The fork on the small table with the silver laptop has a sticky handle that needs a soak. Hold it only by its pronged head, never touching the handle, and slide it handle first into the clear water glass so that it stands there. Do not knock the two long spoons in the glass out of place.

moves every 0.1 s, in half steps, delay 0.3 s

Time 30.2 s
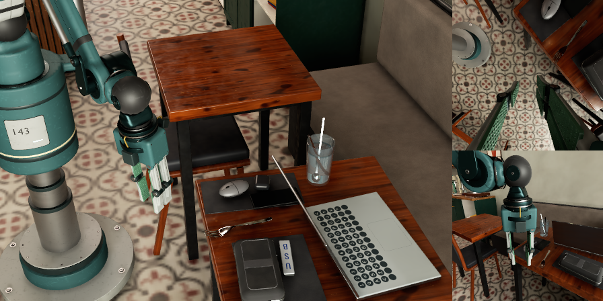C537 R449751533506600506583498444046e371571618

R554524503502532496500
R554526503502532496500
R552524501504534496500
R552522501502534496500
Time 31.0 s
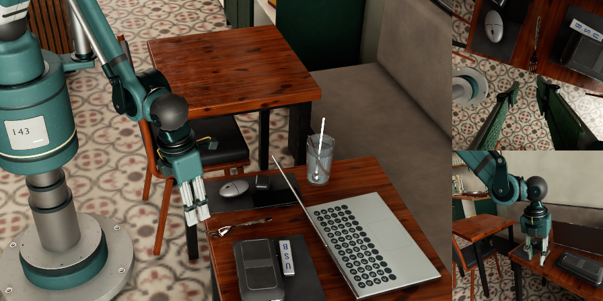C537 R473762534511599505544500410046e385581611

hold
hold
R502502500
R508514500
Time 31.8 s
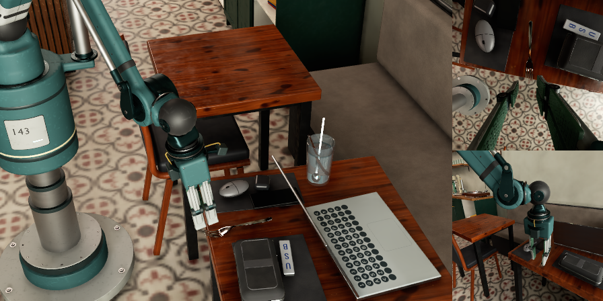C537 R477766534513599505537500407046e389584610

R510534502
R504524500
R502520500
R500512500
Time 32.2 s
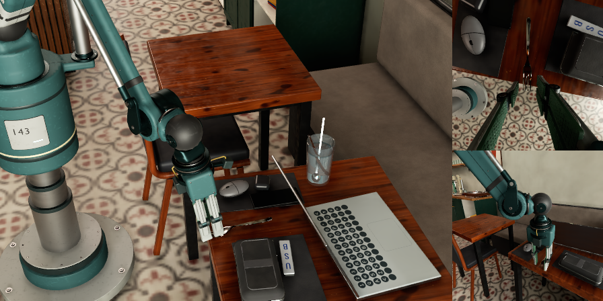C537 R481776533514599505537500407046e394591605

hold
R500500500
hold
R500500500500500500470
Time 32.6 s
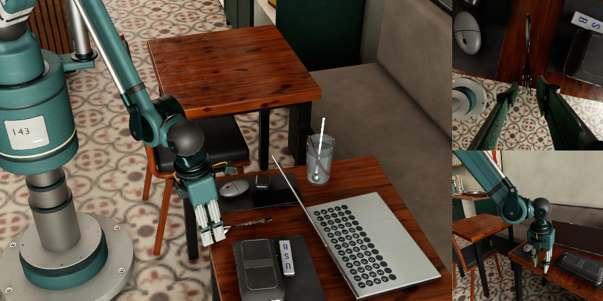C537 R481779533514599505537500407046e397593604

hold
hold
hold
hold
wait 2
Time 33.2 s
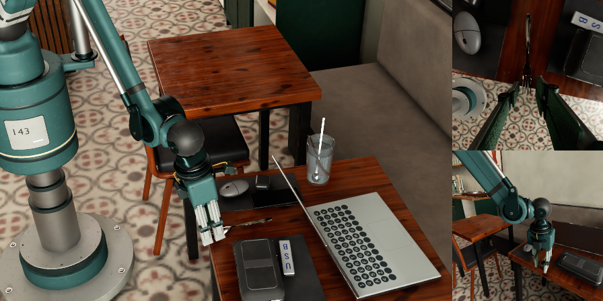C537 R481779534514599505537500407033e397593604

hold
R492482498498498500500
R486460496494494502500
R478436496490492504500
R480422500484488506500
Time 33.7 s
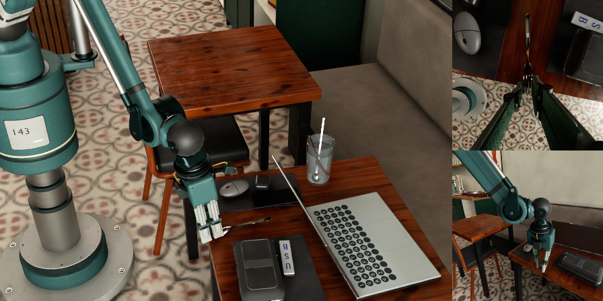C537 R481779533513599505537500407023e397593604

R496420520480484506500
R517430540476480508500
R539450559474478510500
R555466571474478508500
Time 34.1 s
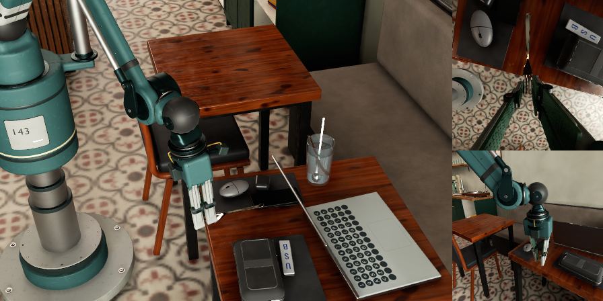C537 R477764533510599498545493411023e390584611

R561474577474480508500
R561474577476480508500
R561474577476478508500
R561474577476478508500
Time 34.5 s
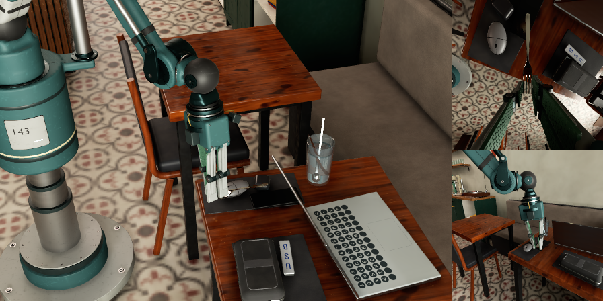C537 R486754547505598480559480422023e389576627

R559474575478480508500
R559476573478480508500
R561474575478478508500
R561474575476478506500
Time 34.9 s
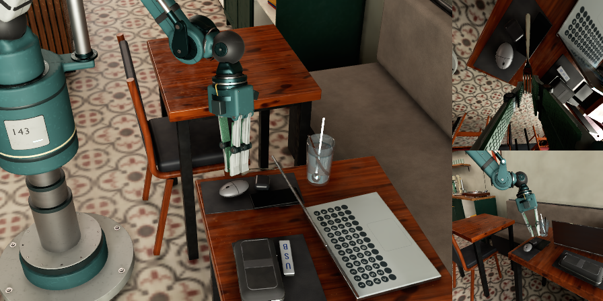C537 R500747564504592462572471437023e394573641

R559476575476480506500
R559476575476480508500
R559474573478480508500
R555476569480480508500
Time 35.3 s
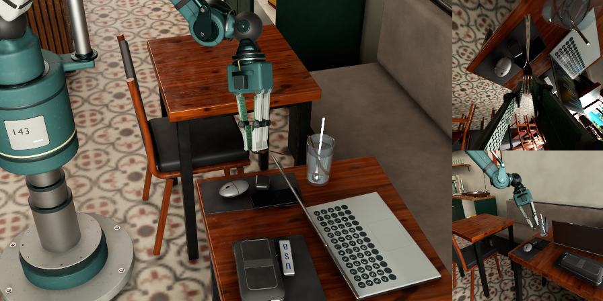C537 R513742580505584447583466455023e399574653

R543482555482484506500
R529488539488488504500
R516494518494494500500
hold
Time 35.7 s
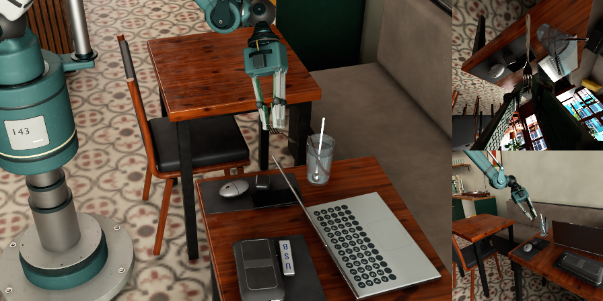C537 R526736597509574433591466475023e406576665

hold
hold
R504492500496494500500
R508480500490488502500
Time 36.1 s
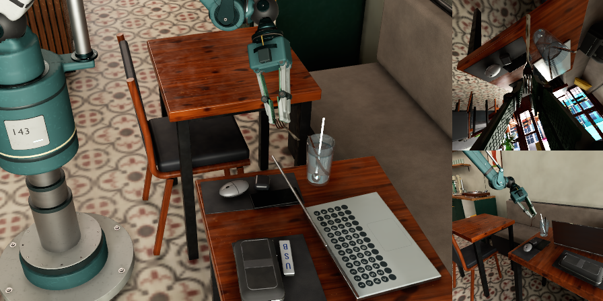C537 R528735600511572431591465479023e407577667

R514470502482480502500
R518464500478476500500
R520458500474474500500
R520456500474472502500
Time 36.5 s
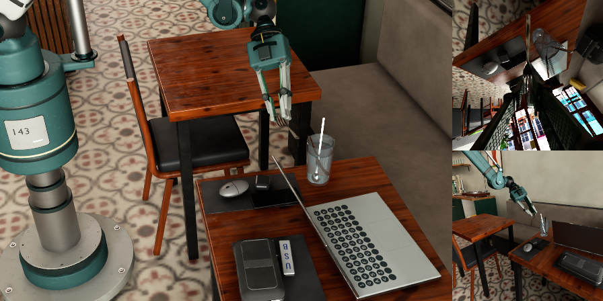C537 R530732600515568429593466486023e406576667

R520458502474472502500
R520458500474472500500
R520458500474472500500
R520458502474472500500
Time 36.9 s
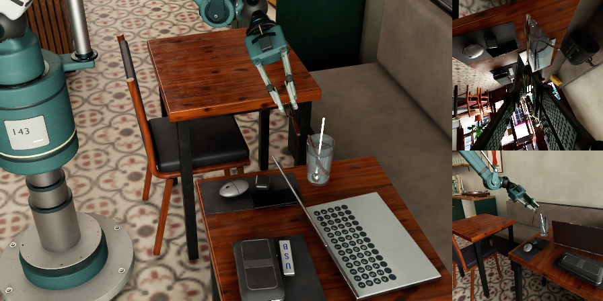C537 R535722600531554421593467515023e403573670

R520458502474472500500
R520458500474470500500
R520458500474470500500
R520458502474472500500
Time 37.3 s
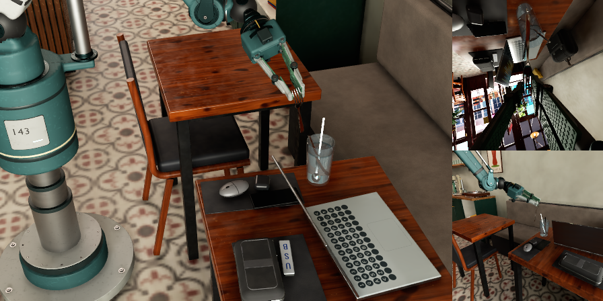C537 R539713600545541421589472537023e400572670

R520458500474472500500
R520458500474472500500
R520466500474470500500
R518484502476472498500
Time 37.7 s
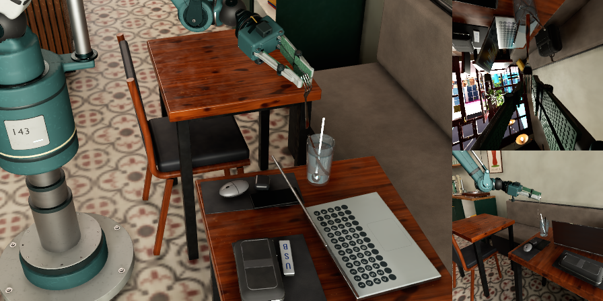C537 R543704600562527426579483559023e397570669

R512530498484480498500
R508570500490488500500
R506576498
R502560498
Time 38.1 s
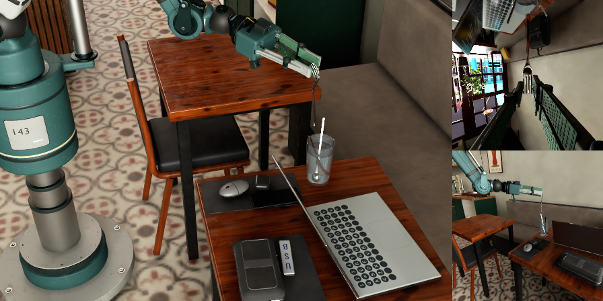C537 R547699601576514436565495576023e396570666

R498550498
R500550500
R500550500
R502548498
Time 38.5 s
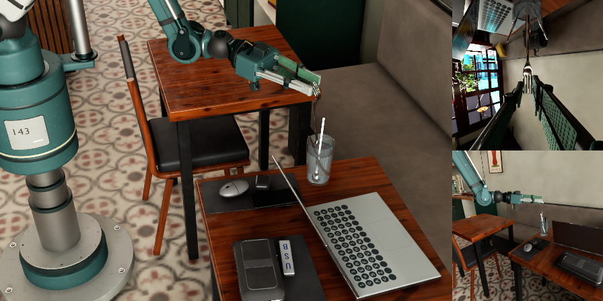C537 R548714601578511439562497578023e410580662

R500548498
R502548498
R502550498
R502548496
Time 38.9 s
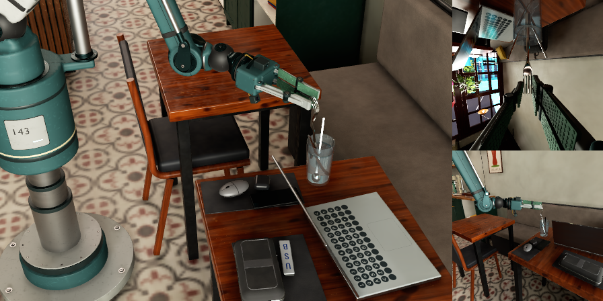C537 R548725601578511439562497578023e419587660

R502544498
R502540498
R502524500
hold
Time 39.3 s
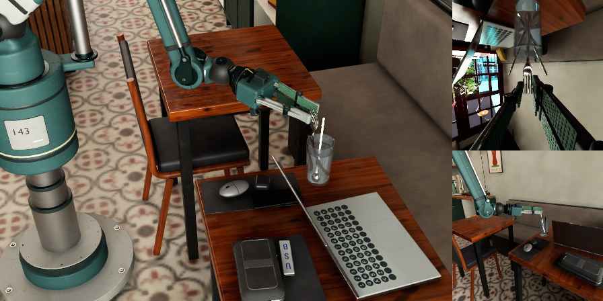C537 R549736600578511439562497578023e427595658

R500500500
hold
R500500500500500500511
hold
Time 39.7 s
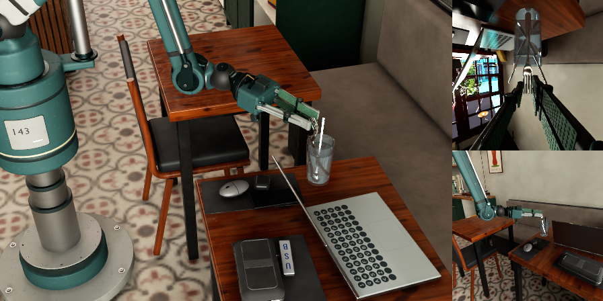C537 R549740600578512438562498578023e431599658

hold
hold
hold
hold
